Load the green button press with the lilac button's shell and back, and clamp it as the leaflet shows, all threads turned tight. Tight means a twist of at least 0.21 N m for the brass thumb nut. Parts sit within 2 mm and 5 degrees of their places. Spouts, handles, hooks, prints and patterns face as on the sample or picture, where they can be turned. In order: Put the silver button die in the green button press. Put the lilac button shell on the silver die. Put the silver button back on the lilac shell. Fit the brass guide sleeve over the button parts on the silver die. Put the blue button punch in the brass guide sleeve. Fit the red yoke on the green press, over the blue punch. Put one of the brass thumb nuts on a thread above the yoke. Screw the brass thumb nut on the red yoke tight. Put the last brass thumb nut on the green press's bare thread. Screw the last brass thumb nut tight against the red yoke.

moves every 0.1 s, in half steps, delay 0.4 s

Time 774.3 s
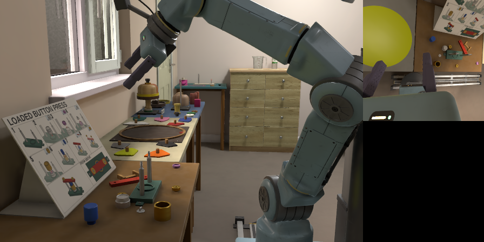C511 R470511449432569525491459591072e569519410

hold
Re494506494
Re484512484
Re479518480
R499504504500494500500e485512489
R496516513498472499500e514480522
R492524523496456499500e525460544
R496518518496468499500e503480522
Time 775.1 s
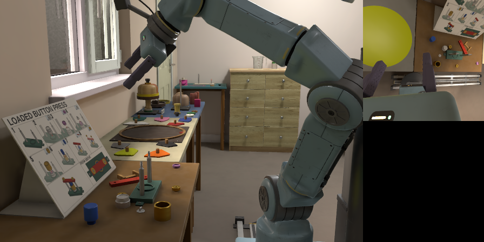C511 R470511449432569525491459591072e566522407

R497506503498488499500e477512488
Re467524474
Re463526473
R499502502500498500486e467520478
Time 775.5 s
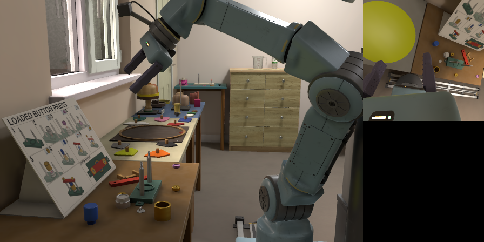C511 R469515453429570508471461587072e568518412

R496516511498472499500e499480521
R495532528495444496500e528432579
R495540539493430496500e520420604
R494538532496432494500e500430606
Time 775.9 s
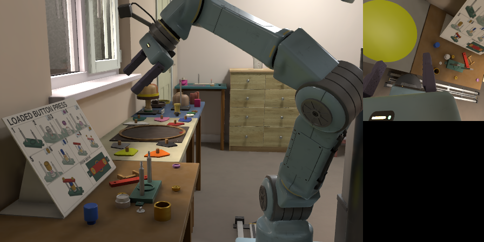C511 R468515452429570506469461587072e561523406

R494536530497434495500e497432621
R497534533496436494500e493438635
R499534534496440494500e477454623
R499532529498442493500e466466613
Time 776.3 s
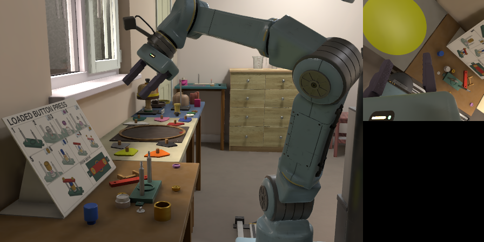C511 R467523458436571472433465565058e564508425

R501530530500444494500e467474618
R499526527499454496500e479480624
R501520522499464496500
R502516518501468496500
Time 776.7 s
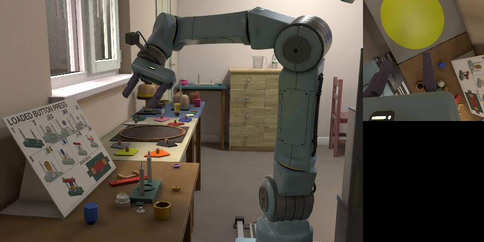C511 R467530465459573445409470528058e559497452

R502516520501468498500e491506632
R502516520499468497500e477514606
R500518519501466496500e465518585
R499524527502458494500e450526580
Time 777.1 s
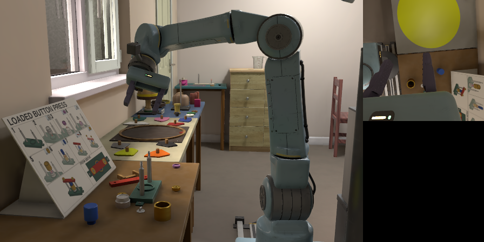C511 R467535470480573435404472499058e556495481

R500532536502446494500e435532575
R499536540502438494500e424536563
R500536542504436495500e423538548
R502536545506432496500e423538535
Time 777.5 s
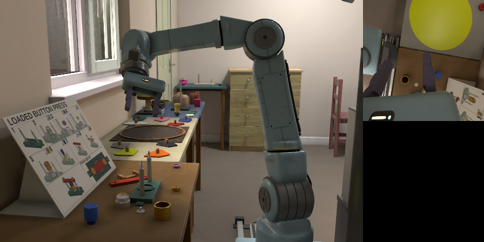C511 R467539475500574433407475472058e548499502

R501536547506432496500e427536522
R500534544506438496500e437532511
R499530540505444497500e449526500
R499530540505444497500e458520494
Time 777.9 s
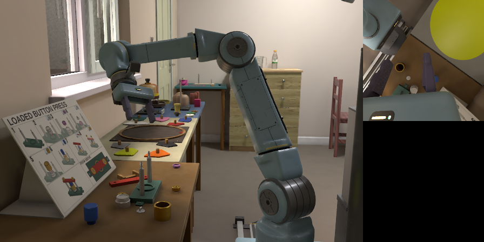C511 R467547484534575443431479431058e531507513

R500528538507448498500e466516495
R498526537506450500500e473508485
R499524535504452499500e480496466
R497524535504452499500e484492459
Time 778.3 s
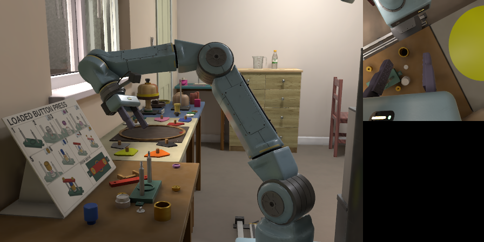C511 R467555493557575466467483407058e519513514

R495532547508440503500e487492458
R492542563509420503500
R486550571509406503500
R481552574509404505500
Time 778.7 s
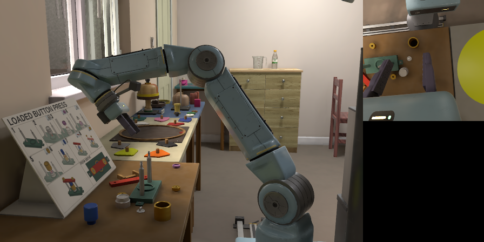C511 R466560501565576491503487401058e514513508

R479552573508402507500e533490526
R480550567506406508500e545488534
R481546557503416509500e548488533
R484534541501436509500
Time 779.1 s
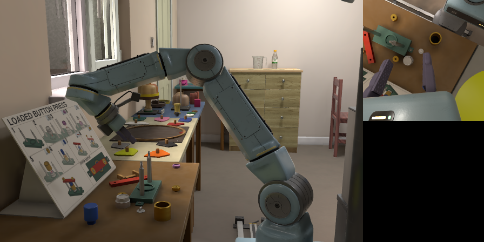C511 R463571516554576536563493422058e514512506

R490520524500460506500
R495508509
hold
hold
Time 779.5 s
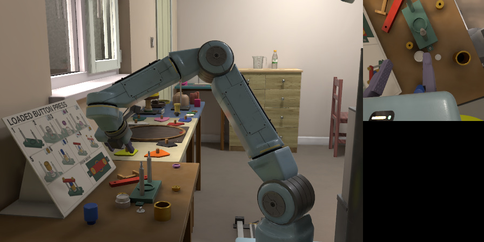C511 R459580528519577561596499472058e523510512

R502504501
R500522500500506500500
R501544498500512500500
R499570496500518500500e458534526
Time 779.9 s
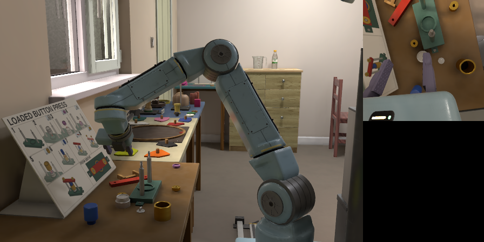C511 R458581529514577562598500479058e525510513

R503586492500524500500e447546533
R500592494500526500500e443552531
R500584494500522500500e449550527
R501566496500516500500
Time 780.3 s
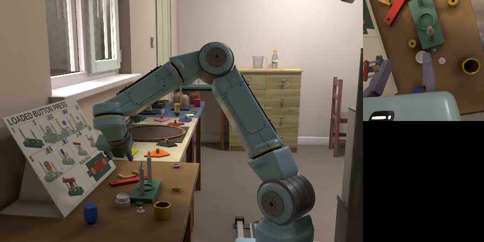C511 R458590528519577561596500471058e519514516

R501546498500508500500
R501522498
hold
R500500500
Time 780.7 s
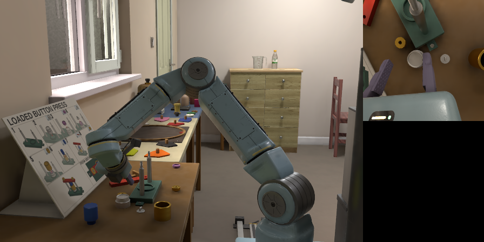C511 R458608527529577557590500456058e508524522

R500500500
R500504500
R499522502
R497542503
R493548502
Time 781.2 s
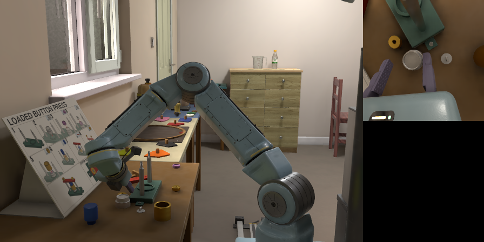C511 R459611527529577557589500455058e507526523

R493538502e480530514
R496522501
R499508502
hold
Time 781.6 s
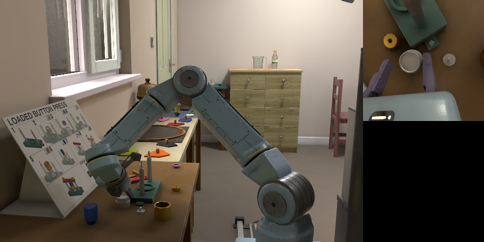C511 R458618527529577557589500455058e503530524

R500500500500500500482
hold
hold
hold
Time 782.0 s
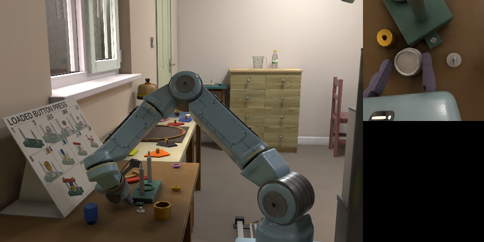C511 R457621527529577557589500455058e502533526

R500500500500500500491
hold
hold
hold
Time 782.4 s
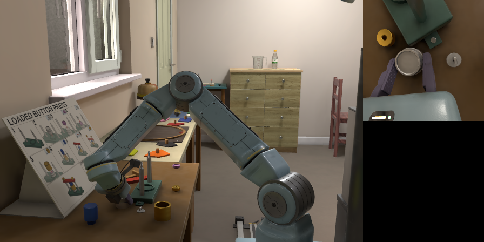C511 R457621527529577557589500455045e502533526

R500492500
R499482502
R496464507500494500500
R490450518500482500500
R487440538500456500500e553454499
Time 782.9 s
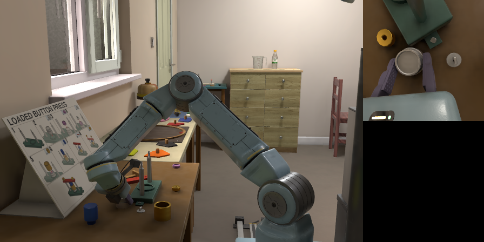C511 R457621527529577557589500455044e502532525

R490438556500432500500e578448512
R498440563500420500500e598446516
R502448558500418500500e607450519
R505454553500422500500e609460520
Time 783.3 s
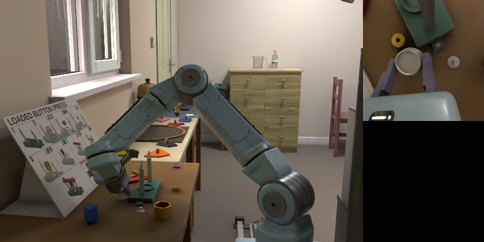C511 R455611532519577560595500470044e509525524

R509462547499426502500e605470521
R511466542499428502500e604480523
R514470539500430500500e601492526
R515476537500434500500e595504532
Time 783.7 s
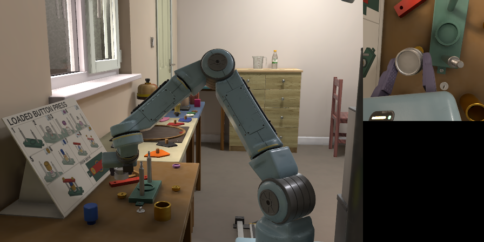C511 R455599544482577561596499529044e531515528

R517484531498442499500e579508529
R518490527498448499500e566514529
R516494522498452499500e562526540
R522510522500454500500e562546559
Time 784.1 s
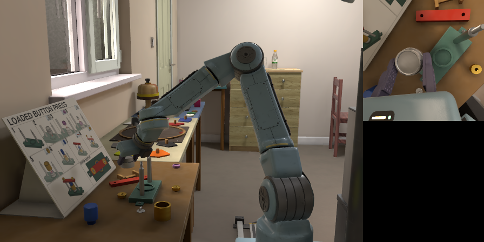C511 R458592552454577544568499573044e552512534

R527534520499452502500
R528554518500452500500
R521570511500468500500
R512582502500486500500
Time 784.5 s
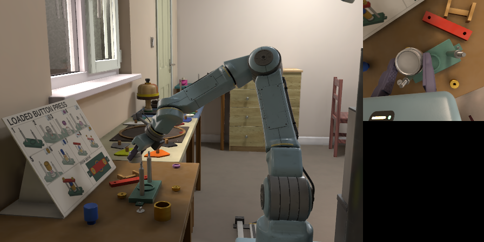C511 R462591557441577524537500593044e566518543

R507574498501496498500e477510511
R503554499e477504505
R503528499e488504504
Re497502501
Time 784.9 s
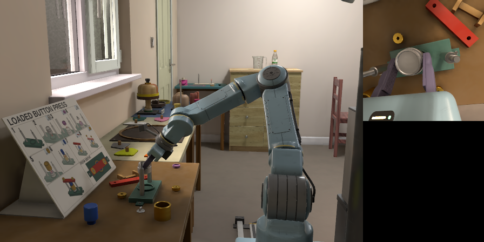C511 R467606560436577509513500599044e573531555

hold
hold
hold
hold
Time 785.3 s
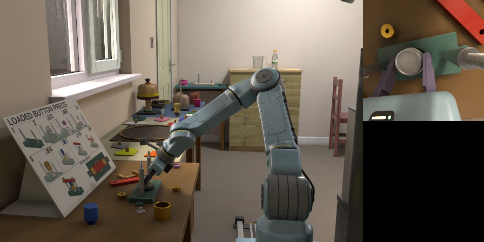C511 R467613560437577508513500599044e569532556

R499502502
R499504504
R499508502
R500510500
R500512500
R500512500
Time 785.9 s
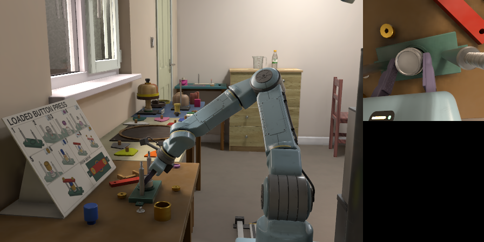C511 R467614560437577508513500599044e569532556

R500508500
hold
R500504500500498500500
R500500500500500500500
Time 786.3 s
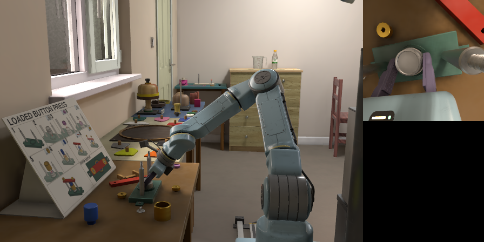C511 R467616560437577508513500599044e569533557

hold
hold
hold
hold
